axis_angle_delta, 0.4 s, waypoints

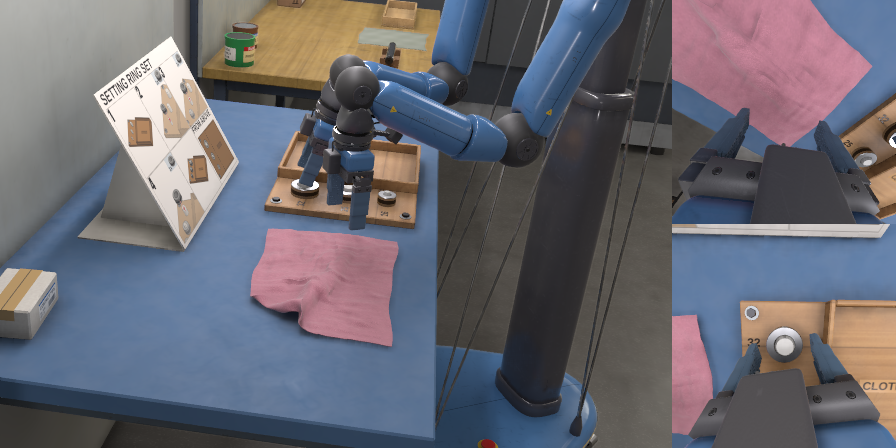R 481 -111 68, 28 -14 -95, -30 -95 5, 71. L 504 149 101, 0 0 -100, 0 -100 0, 94. Base. Camera 1065 1364 722, -37 -82 -44, -92 37 8

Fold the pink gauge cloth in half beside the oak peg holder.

right position: 0.3 -0.1 2.7; rotation: 0.12 0.64 0.76 17.2; gripper: 5.5
left position: 0.0 0.0 0.0
base: 0.0 0.0 0.0
